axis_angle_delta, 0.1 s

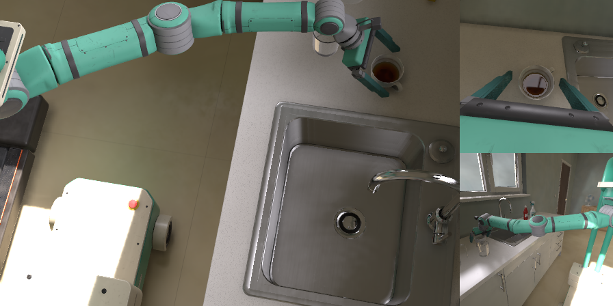R 380 -908 961, -7 -65 -76, -99 10 0, 128. Camera -446 -751 2585, 31 13 -94, 19 -98 -7

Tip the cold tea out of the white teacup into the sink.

position: -0.1 -0.1 -0.2; rotation: -0.27 -0.82 0.50 0.3
